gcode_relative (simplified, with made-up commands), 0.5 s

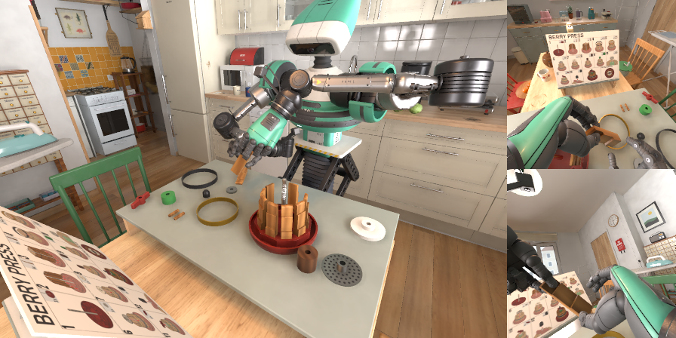R 457 -6 288, 93 28 -25, 37 -71 59, 44, tips 15 17 124, 24 76 125, 6 77 125, -10 40 66, -21 39 60. L 492 59 340, -2 -56 -83, -95 -24 18, 4, tips 15 -34 124, 24 -53 124, 5 -53 125, -10 -43 56, -22 -42 51. Base. Camera 902 507 595, -62 -64 -45, -71 71 -3

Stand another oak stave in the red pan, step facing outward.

T1 G91 G1 X-10.6 Y-8.9 Z31.3 A-22.9 B23.6 C7.8 S44.2
T2 G91 G1 X-64.5 Y88.0 Z34.2 A12.0 B-2.6 C-14.8 S0.0
